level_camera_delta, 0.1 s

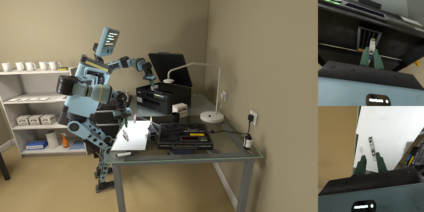R -259 522 1060, 0 100 -1, 88 1 48, 29. L -75 394 1688, 21 95 23, -72 -1 70, 12. Base. Camera 621, -1 34 94, 100 3 0

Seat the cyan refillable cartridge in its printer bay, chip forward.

R500500500 L503501498501501502488 B500500500
